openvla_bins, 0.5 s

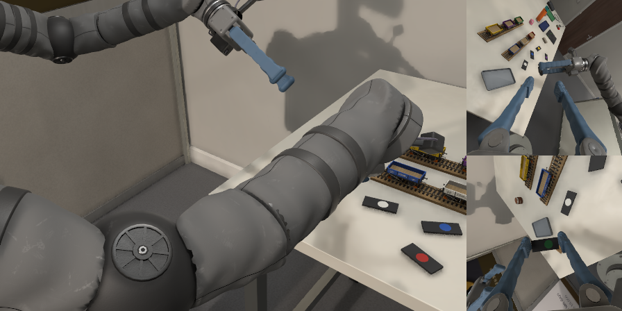R 195 5 777, 10 18 98, 7 98 -19, 61. L 85 -144 831, 63 71 -31, -35 -10 -93, 47. Camera 551, -4 -84 -54

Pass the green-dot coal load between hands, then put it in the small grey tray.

128 110 123 185 114 177 121 154 132 119 107 156 107 97
